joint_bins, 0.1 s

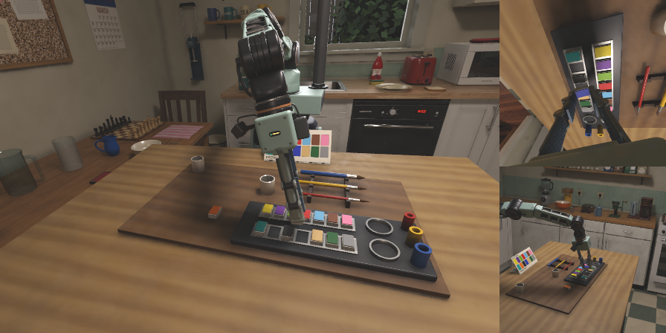R joints 2 71 35 36 -21 65 -82, 761 176 90, 16 27 -95, -98 -9 -19, 31. Torso joints 435. Base. Camera 1168 230 383, -84 -30 -45, -32 95 -4

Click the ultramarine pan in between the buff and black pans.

127 129 128 127 128 128 129 2 128 128 128 128
